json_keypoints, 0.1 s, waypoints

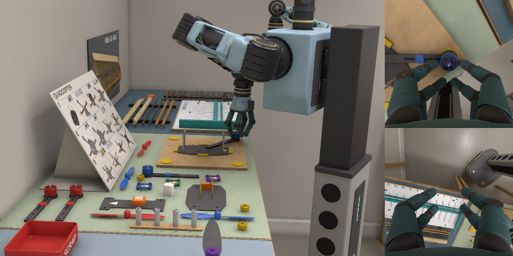R 326 -424 254, 0 0 -100, -70 71 0, 42, tips 19 -29 131, 19 29 131, -19 29 131, -19 -29 131. L 291 -97 46, 1 2 -100, -18 -98 -2, 37, tips 19 27 131, 19 -26 131, -19 -12 128, -19 11 128. Base. Camera -494 1422 509, 53 -81 -26, -84 -55 2
{"right": {"points": [325.4, -423.8, 373.9, 347.4, -445.9, 254.0, 304.0, -401.8, 253.9], "thumb": [18.6, -29.1, 130.6], "index": [18.6, 29.0, 131.4], "middle": [-18.6, 29.0, 131.4], "ring": [-18.6, -28.9, 131.4]}, "left": {"points": [290.2, -98.5, 166.0, 286.3, -124.5, 45.5, 296.7, -68.9, 46.5], "thumb": [18.6, 26.8, 130.9], "index": [18.6, -26.1, 130.9], "middle": [-18.6, -12.0, 127.8], "ring": [-18.6, 11.3, 127.7]}, "base": [0.0, 0.0, 0.000]}

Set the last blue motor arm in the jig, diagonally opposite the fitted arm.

{"right": {"points": [325.8, -423.8, 373.8, 347.8, -445.9, 253.9, 304.3, -401.7, 253.8], "thumb": [18.6, -29.9, 131.2], "index": [18.6, 29.3, 131.4], "middle": [-18.6, 29.3, 131.4], "ring": [-18.6, -29.3, 131.4]}, "left": {"points": [290.8, -97.1, 173.1, 285.9, -126.8, 52.9, 297.0, -66.1, 53.3], "thumb": [18.6, 28.8, 131.0], "index": [18.6, -29.1, 130.9], "middle": [-18.6, -28.0, 130.8], "ring": [-18.6, 27.3, 130.6]}, "base": [-0.3, 0.0, 0.000]}
